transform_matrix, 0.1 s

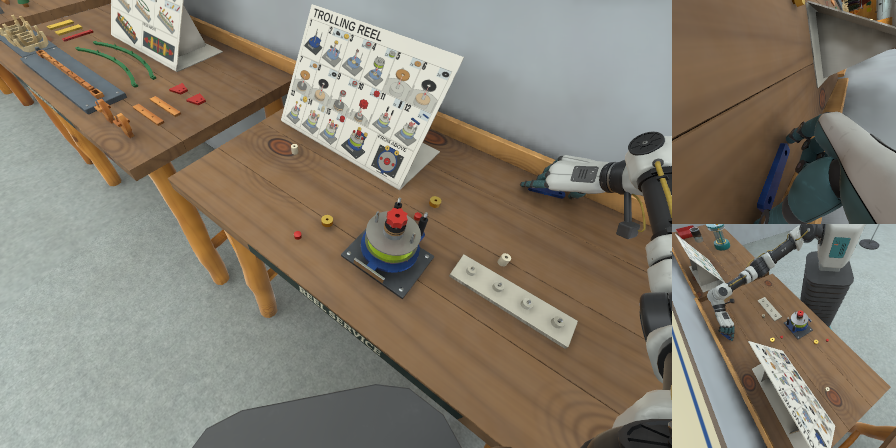R 528 -615 863, 49 -29 -82, 51 86 0, 64, tips 15 -7 125, 15 100 125, 6 43 74, -10 40 66, -21 39 60. Base. Camera 94 -20 1413, 60 -11 -79, -18 -98 1
matrix: -0.702 0.514 0.493 0.528 0.421 0.858 -0.295 -0.615 -0.574 0.000 -0.819 0.863; gripper: 0.064; thumb: 0.015 -0.007 0.125; index: 0.015 0.100 0.125; middle: 0.006 0.043 0.074; ring: -0.010 0.040 0.066; little: -0.021 0.039 0.060
base: 0.000 0.000 0.000

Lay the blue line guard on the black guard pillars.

matrix: -0.702 0.514 0.492 0.528 0.421 0.858 -0.295 -0.614 -0.574 0.000 -0.819 0.863; gripper: 0.052; thumb: 0.015 0.004 0.125; index: 0.015 0.088 0.125; middle: 0.006 0.044 0.074; ring: -0.010 0.041 0.066; little: -0.021 0.039 0.059
